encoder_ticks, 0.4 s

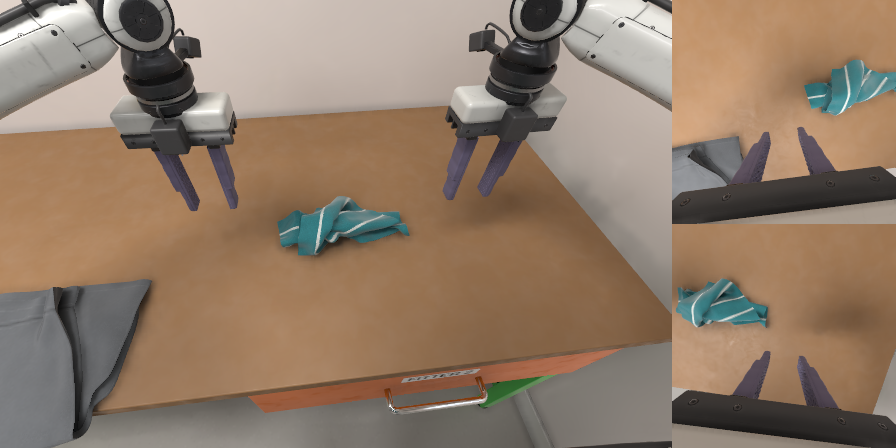R joints 82 45 -72 92 85 -103 42, 500 -252 967, -1 0 -100, 6 -100 0, 50. L joints 86 33 -77 89 86 -101 55, 505 162 969, 0 0 -100, 0 -100 0, 50. Torso joints 362. Base. Head -5 50. Camera 146 -6 1326, 63 -5 -77, -8 -100 0
2984,2560,1231,3091,3017,878,2527,50,3025,2420,1175,3058,3027,898,2678,50,362,0,0,2048,1996,2622

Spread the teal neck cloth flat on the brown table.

2973,2545,1224,3077,3005,892,2415,47,3018,2375,1167,3018,3004,918,2680,50,362,0,0,2048,1997,2622
